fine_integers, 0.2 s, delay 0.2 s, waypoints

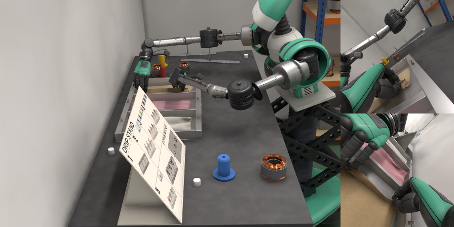R 714 -162 38, 19 7 -98, 19 98 10, 0, tips 15 40 124, 21 51 126, 3 49 125, -13 47 122, -28 48 109. L 530 -135 28, -7 -39 -92, 17 90 -39, 0, tips 16 -49 121, 19 -62 126, 3 -56 125, -13 -52 122, -28 -54 109. Base. Camera 768 1659 845, -8 -88 -46, -99 13 -7
71396,-16198,3827,2937,29446,1298,0,1493,4019,12427,2144,5087,12579,307,4910,12529,-1271,4672,12183,-2763,4843,10946,53012,-13544,2774,-2878,-30341,6250,0,1589,-4883,12095,1911,-6183,12632,316,-5600,12527,-1263,-5216,12194,-2756,-5387,10916,0,0,0

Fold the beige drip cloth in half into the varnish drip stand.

71518,-15510,3667,2935,29366,1468,0,2009,7468,10588,1948,3092,11643,480,3963,11992,-1271,4666,12183,-2774,4927,10944,53097,-12722,2344,-2909,-30484,5880,0,1949,-7197,10784,1953,-3888,11714,474,-4839,12122,-1264,-5385,12192,-2752,-5376,10914,17,14,-1
